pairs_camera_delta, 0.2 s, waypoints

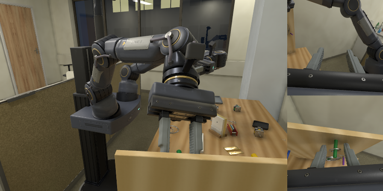R 56 100 273, -10 89 -44, -98 -15 -9, 38. L 186 -113 761, -83 30 -47, -55 -39 73, 50. Base. Camera 563, -2 -95 -32

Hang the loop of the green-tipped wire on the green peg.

R: position x=+0 y=-2 z=+2 rotation rx=-0.1 ry=+0.0 rz=+0.0 | L: position x=+0 y=+0 z=+0 | base forward=+0 left=+0 turn_left=+0.0
